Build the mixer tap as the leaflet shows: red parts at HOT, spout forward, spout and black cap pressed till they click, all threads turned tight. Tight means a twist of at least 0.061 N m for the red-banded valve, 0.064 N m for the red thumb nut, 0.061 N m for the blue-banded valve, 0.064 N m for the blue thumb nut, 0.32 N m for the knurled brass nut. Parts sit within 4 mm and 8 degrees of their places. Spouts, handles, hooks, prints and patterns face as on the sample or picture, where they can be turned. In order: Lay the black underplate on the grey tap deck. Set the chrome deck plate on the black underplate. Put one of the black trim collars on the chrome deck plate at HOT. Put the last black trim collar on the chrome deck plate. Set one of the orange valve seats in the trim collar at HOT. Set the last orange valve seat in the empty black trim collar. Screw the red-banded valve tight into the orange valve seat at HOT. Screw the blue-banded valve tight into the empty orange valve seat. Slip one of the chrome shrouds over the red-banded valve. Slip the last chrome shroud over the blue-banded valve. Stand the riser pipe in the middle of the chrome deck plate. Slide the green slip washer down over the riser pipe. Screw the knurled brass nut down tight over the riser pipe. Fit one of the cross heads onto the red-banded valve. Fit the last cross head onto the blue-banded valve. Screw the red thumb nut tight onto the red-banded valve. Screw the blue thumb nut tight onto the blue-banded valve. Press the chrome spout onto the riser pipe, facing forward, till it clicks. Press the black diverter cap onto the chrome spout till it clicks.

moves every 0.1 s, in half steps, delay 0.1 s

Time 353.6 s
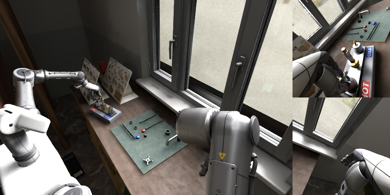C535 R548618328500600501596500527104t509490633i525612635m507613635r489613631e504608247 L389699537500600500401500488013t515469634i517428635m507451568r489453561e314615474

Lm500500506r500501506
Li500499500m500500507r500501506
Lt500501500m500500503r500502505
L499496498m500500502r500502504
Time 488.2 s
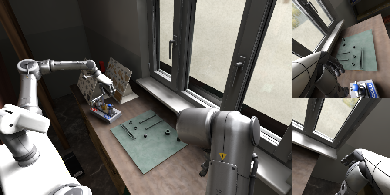C535 R548618328500600501596500527104t509490633i525612635m507613635r489613631e504609247 L426676508498600502405497532038t514477634i526422635m507422635r489457571e332602476

L572538442499508498500e560500517
L572538442499510498500e565500514
L572538444499510498500e569502513
L574536443499508498500e573504513
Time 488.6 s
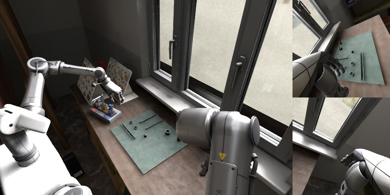C535 R548618328500600501596500527104t509490633i525612635m507613635r489613631e504609247 L441683497498600501407498537038t514477634i526422635m507422635r489457571e345602479

L572538444499508498500e574506510
L572538442500508496500e578508508
L572538444500508496500e579512505
L572538444499508498500e584516503
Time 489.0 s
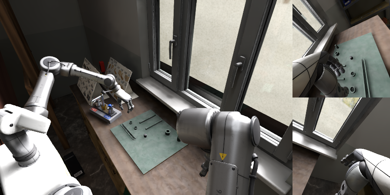C535 R548618328500600501596500527104t509490633i525612635m507613635r489613631e504608247 L457692485499600501410499543038t514477634i526422635m507422635r489457571e362603481

L572538444499508498500e584520498
L572538444499510498500e587522495
L571536445501508497500
L571536445501508497500
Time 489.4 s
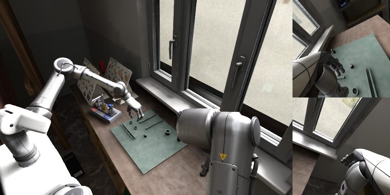C535 R548618328500600501596500527104t509490633i525612635m507613635r489613631e504608247 L474701472499600500413499549038t514477634i526422635m507422635r489457571e381606479

L568536448499508498500
L553534458499506498500e565532488
L530532476e545524491
L511524490501502497500e523520497
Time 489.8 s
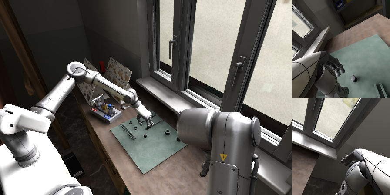C535 R548618328500600501596500527104t509490633i525612635m507613635r489613631e504608247 L488709462499600500416499554038t514477634i526422635m507422635r489457571e394612477

L501512497
L497500499
hold
hold
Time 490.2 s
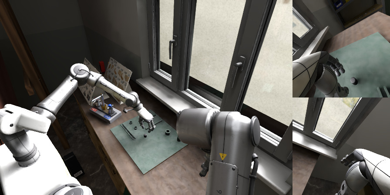C535 R548618328500600501596500527104t509490633i525612635m507613635r489613631e504608247 L488711461500600500416500554038t514477634i526422635m507422635r489457571e395613477

hold
hold
L496498502
hold
hold
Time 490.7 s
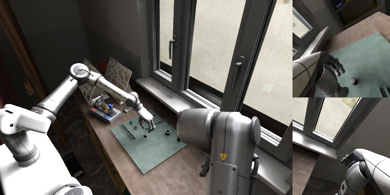C535 R548618328500600501596500527104t509490633i525612635m507613635r489613631e504608247 L488711462500600500416500554038t514477634i526422635m507422635r489457571e395613477

hold
L489510487t500497500i500503500m500503500
L482522478t500496500i499502500m500502500
L483528479t501486497i499506499m500506498r500500498
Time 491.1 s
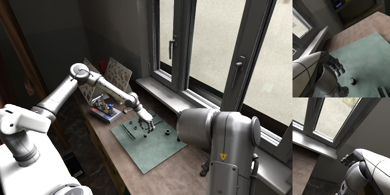C535 R548618328500600501596500527104t509490633i525612635m507613635r489613631e504608247 L486714459500600500416500554033t515474634i525424635m507424635r489457571e396613477

L488530486t500499500i500501500m500501500r500500501
L494532492t500495499i500503500m500503500r500500499
L496528497t499506501i500498500m500498501r500500501
L497514499t499504501i500499500
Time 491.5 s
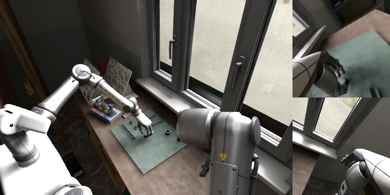C535 R548618328500600501596500527104t509490633i525612635m507613635r489613631e504608247 L486720457500600500416500554026t515469633i525427635m507427635r489457570e398615476

L497504499
hold
hold
Lt500498500m500501500
Lt501494500i500504500m500504500
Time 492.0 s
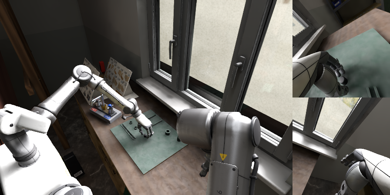C535 R548618328500600501596500527104t509490633i525612635m507613635r489613631e504608247 L486721457500600500416500554032t515474634i525425635m507425635r489457571e398616476

hold
Lt501495500i500504500m500504500
Lt501496500i500504500m500504500
Lt501496500i500504500m500504500
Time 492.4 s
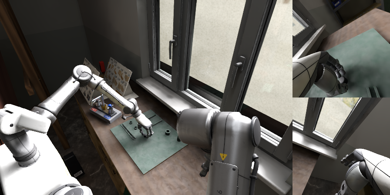C535 R548618328500600501596500527104t509490633i525612635m507613635r489613631e504608247 L486721457500600500416500554020t516467634i525430635m507430635r489457571e398616476

Lt501496500i500504500m500504500
Lt501496500i500504500m500504500
Lt501496500i500504500m500505500
Lt500501500i500505500m500499500
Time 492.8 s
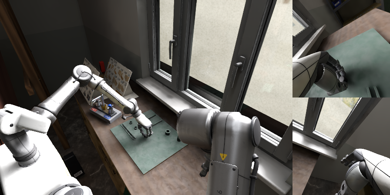C535 R548618328500600501596500527104t509490633i525612635m507613635r489613631e504608247 L486721457500600500416500554013t516464635i526435635m507434636r489457571e398615476

Lt500496498i500501499m500501499
Lt501490497i499502499m499504498r500500498
Lt501488496r500500497
Lt501490498i499504499r500500497
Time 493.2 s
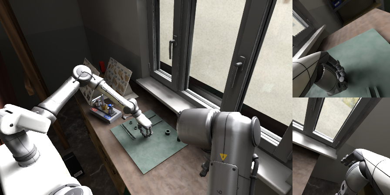C535 R548618328500600501596500527104t509490633i525612635m507613635r489613631e504608247 L486721457500600500416500554012t516463634i526435635m507434635r489457570e398616476

Lt501491497r500500497
Lt500492498i499505498m500505498r500500497
Lt500492497r500500497
L496496500t500492497r500499497
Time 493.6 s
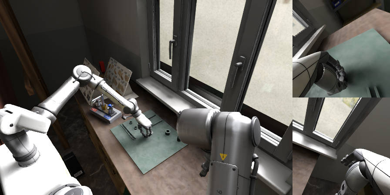C535 R548618328500600501596500527104t509490633i525612635m507613635r489613631e504608247 L486721457500600500416500554011t516462634i525435635m506434635r489456566e398616476

L496486500t500492498r500499497
L495474503500498500500t500491498r500499497
L477468516500494500500t500491498e477478503
L456464533500490500500t500491497r500499498e457472508
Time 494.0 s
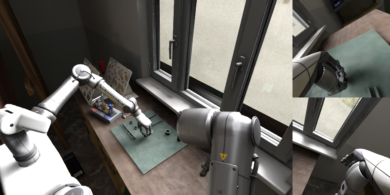C535 R548618328500600501596500527104t509490633i525612635m507613635r489613631e504608247 L485718458500600500415500553011t516463634i525435635m506435635r489455562e395612477

L439460548500488500500t500491497e437470513
L427456559500486500500t500491497r500499499e424466513
L421452562498484501500t500491497r500499499e418466510
L421452562498482501500t500489497i499505499m500505498e414472507
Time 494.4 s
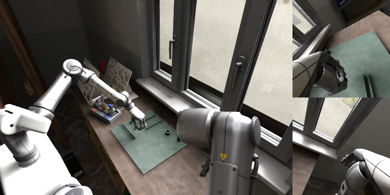C535 R548618328500600501596500527104t509490633i525612635m507613635r489613631e504608247 L471709469500600500410500545011t516463634i525435635m506435635r489454561e378603479

L423454561500482500500t500488496i499506498e415478504
L424452563501482502500t500487496m500506498e413480501
L421454562501484502500t500487496i499507498e416484497
L424454563500484500500t500487496e417488495
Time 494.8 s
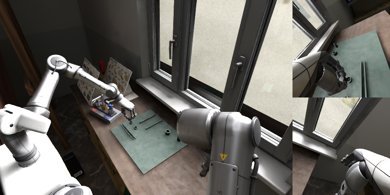C535 R548618328499600501596500527104t509490633i525612635m507613635r489613631e504608247 L455699483500600500405500532011t516462634i525435635m506435635r489454560e358598479

L423454561498482501500t499488496e412502495
L421452562499482503500t499488496e410510494
L422452563501484502500t499488496e419508489
L424452563501484502500t499488496
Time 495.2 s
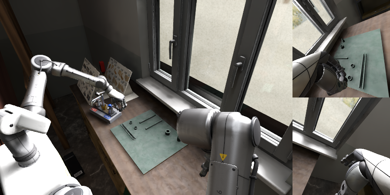C535 R548618328500600501596500527104t509490633i525612635m507613635r489613631e504608247 L438689496500600500402500519011t517462634i525435635m506435635r489454560e338599477

L425454560501482502500t499488496
L423452561501482502500t499488496e430520486
L424452563500484500500t499488496e439520486
L424454563500484500500t499488496e452512484
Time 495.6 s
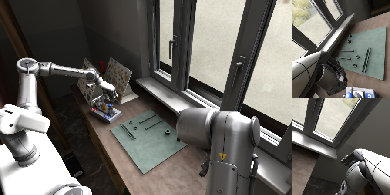C535 R548618328500600501596500527104t509490633i525612635m507613635r489613631e504608247 L421679510500600500400500506011t516462634i525435635m506435635r489454560e322602473

L427454559501484502500t499488496m500507497e461508484
L433458554501484502500t499488496e469506487
L451480540501488502500t499488496
L470500524501494502500t498488496i499506498m500506497
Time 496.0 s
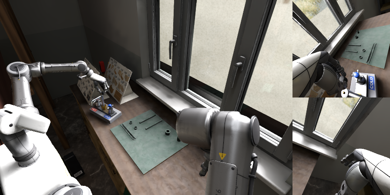C535 R548617328500600501596500527104t509490633i525612635m507613635r489613631e504608247 L406670523500600500400500494011t516462634i525435635m507435635r489454560e314604470

L486506512t498488496
Lt498488496
Lt498488496
Lt498488496
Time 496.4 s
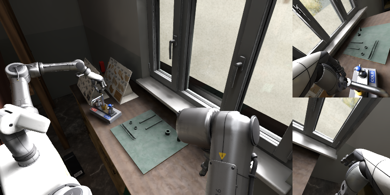C535 R548618328500600501596500527104t509490633i525612635m507613635r489613631e504608247 L404671525499600500400499493011t516462634i525435635m507435635r489454560e314605470

L498498496500498500500t498488496
L499498498t498488496
L499500498502500499500t498488496
L499506498t498488496
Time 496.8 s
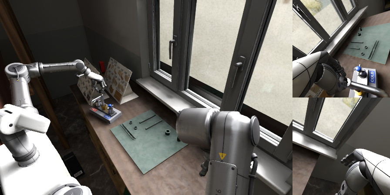C535 R548618328500600501596500527104t509490633i525612635m507613635r489613631e504608247 L404671525500600500400500492011t516462634i525435635m507435635r489454560e313605469

L498508496503500501500t498488496
L499508498t498488496
L499506498502500499500t498488496
L499506498t498488496
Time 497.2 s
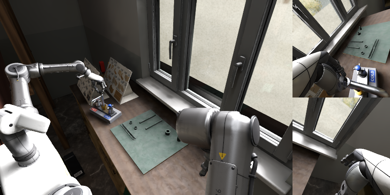C535 R548618328500600501596500527104t509490633i525612635m507613635r489613631e504608247 L404673525499600502400500492011t516462634i525435635m507435635r489454560e313605470

L499508498t498488496
L499508498t498488496
L497504499t498488496
Lt498488496
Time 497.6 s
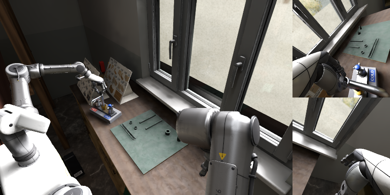C535 R548618328500600501596500527104t509490633i525612635m507613635r489613631e504608247 L404675525500600502400500492011t516462634i525435635m507435635r489454560e313605470

Lt497488496
Lt497488496
L499500498t498484495i499508497m500508497r500500501
L499504498t499475490i498512495m499512494
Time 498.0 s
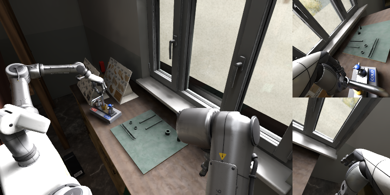C535 R548618328500600501596500527104t509490633i525612635m507613635r489613631e504608247 L404675525500600502400500492011t516462634i525436635m507435635r489454560e313606470

L499510498t500472488i498514495m499513494
Lt500471488m499514494
L497508499t500472488
L497508499t500472488r500500499
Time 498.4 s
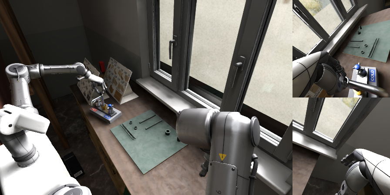C535 R548618328500600501596500527104t509490633i525612635m507613635r489613631e504608247 L404676525500600502400500492009t517461634i526437635m507435634r489454561e313606470

Lt500472488
Lt500472488
L497514499t500472488
L497520499t500472488
L496524497t500472488
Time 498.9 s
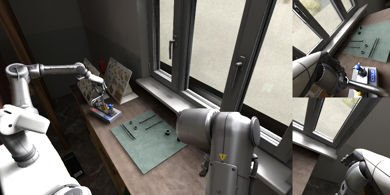C535 R547618328500600501596500527104t509490633i525612635m507613635r489613631e505608247 L404676525500600502400501492009t517462634i526437635m507435635r489454560e314606470

L497528499t503471487
L496530500t503470487
L496528500t503470487
Lt503470487
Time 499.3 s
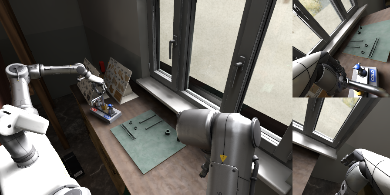C535 R548618328500600501596500527104t509490633i525612635m507613635r489613631e505608247 L404676525501600503400501492010t516463634i526438634m507436634r489454560e314606470

Lt503470487
L496524500t503470487
L496516500t503470487
L496508500t503470487
L496500500t503470487
L496494497t503470487
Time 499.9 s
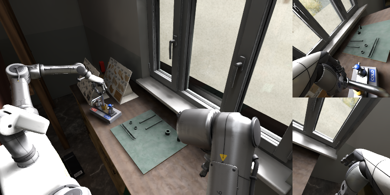C535 R548618328500600501596500527104t509490633i525612635m507613635r489613631e505609247 L404676525500600502400500492009t516462634i526437635m507436635r489454560e314606470

L496494497t503470488
Lt503474489i497511495m499512494
Lt502480493i498508497m499510496
Lt502477491i497510496m499512495
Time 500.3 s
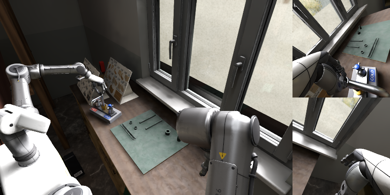C535 R548617328500600501596500527104t509490633i525612635m507613635r489613631e504608247 L404676525500600502400500492010t516462634i526436635m506435635r489454560e313606470

Lt502481493i498509497m500509496
Lt501493498i499503499m500503499
Lt500501500i501500500m500499500
hold
L497496499i500499500m500499500
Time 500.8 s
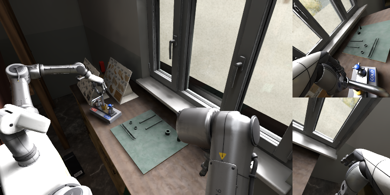C535 R548617328500600501596500527104t509490633i525612635m507613635r489613631e504608247 L404676525500600502400500492013t516464634i526435635m506434635r489454560e313606470

Lt500501500m500499500
L499498498t500503500i499497500m500497500
Lt499507500i499493500m500493500r500501503
Lt499509500i499489500m500492500r500501506
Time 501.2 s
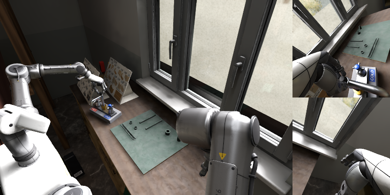C535 R548618328500600501596500527104t509490633i525612635m507613635r489613631e504608247 L404675525500600502400500492020t516467634i526431635m506430635r489454560e313606470

Li500493500m500495500r500501507
Li500498500r500501506
Lr500501505
Lr500501504
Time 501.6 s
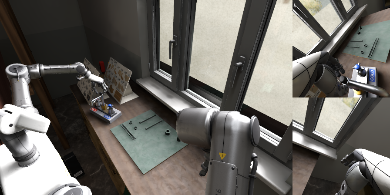C535 R548618328500600501596500527104t509490633i525612635m507613635r489613631e504608247 L404675525500600502400500492032t515473634i525425635m506425635r489456569e313606470

hold
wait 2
L499496498
L498482501
L497468504e506488499
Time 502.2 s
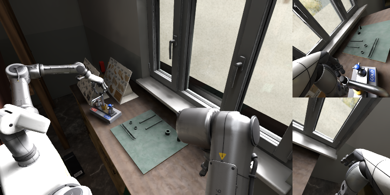C535 R548618328500600501596500527104t509490633i525612635m507613635r489613631e504608247 L404675525500600502400500492032t515474634i525425635m506425635r489456571e313606470

L498456510
L499452516
L497460517
L497470513498502501500
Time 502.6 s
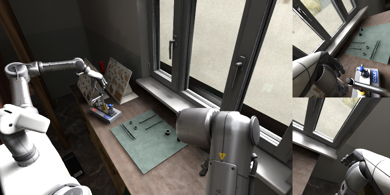C535 R548618328500600501596500527104t509490633i525612635m507613635r489613631e504608247 L403666528500600502400500492032t515474634i525425635m506425635r489456571e314603470

L497482508
hold
hold
hold
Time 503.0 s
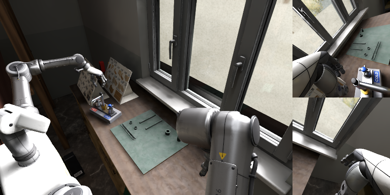C535 R548618328500600501596500527104t509490633i525612635m507613635r489613631e504608247 L403663529499600501400499493032t515474634i525425635m506425635r489456571e316603470

hold
L499498498
L500498496
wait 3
L509490482t499504500i500496500m500496500
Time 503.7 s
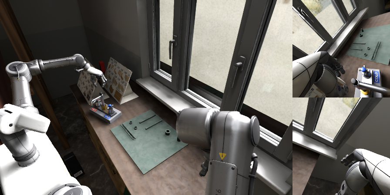C535 R548618328500600501596500527104t509490633i525612635m507613635r489613631e504608247 L403663529499600501400499493032t515474634i525425635m506425635r489456571e315603470

L520480463t499507500i500493500m500493500
L528468444t498510500i500490500m500490500
L535462431t498511500i500489500m500489500e492486488
L539460425t498511500i500489500m500489500e497484490
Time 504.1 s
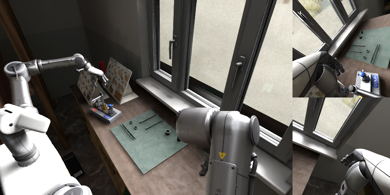C535 R548618328500600500596500527104t509490633i525612635m507613635r489613631e504608247 L408658520499600501400499493049t513482634i525417635m506416635r489456571e313601468

L537462430t498511500i500489500m500489500e501486493
L529470445499500498500t498511500i500489500m500489500e504488496
L520480463t498511500i500489500m500489500
L508490480t498511500i500489500m500490500
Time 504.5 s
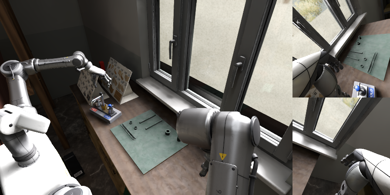C535 R548618328500600501596500527104t509490633i525612635m507613635r489613631e504608247 L416651507500600502400500493077t511496634i525402635m507402636r489456571e313599466

Lt498510499i500490500m500490500
Lt499509499i500492500m500491500
Li500495500
hold
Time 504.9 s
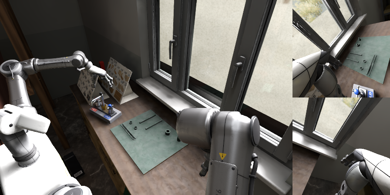C535 R548618328500600501596500527104t509490633i525612635m507613635r489613631e504608247 L417650506500600501400500493103t509509633i526388635m507389636r489456571e313599466

hold
hold
hold
hold
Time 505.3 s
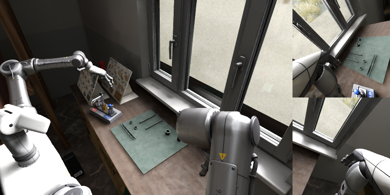C535 R548618328500600501596500527104t509490633i525612635m507613635r489613631e504608247 L417650506500600501400500493104t509510633i526388635m507388636r489456571e313599466

hold
hold
hold
hold
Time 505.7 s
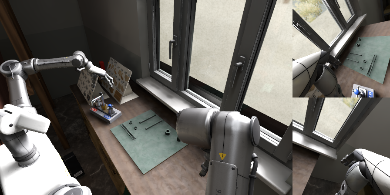C535 R548618328500600501596500527104t509490633i525612635m507613635r489613631e504608247 L417650506500600501400500493104t509510633i526388635m507388636r489456571e313599466

hold
hold
hold
hold
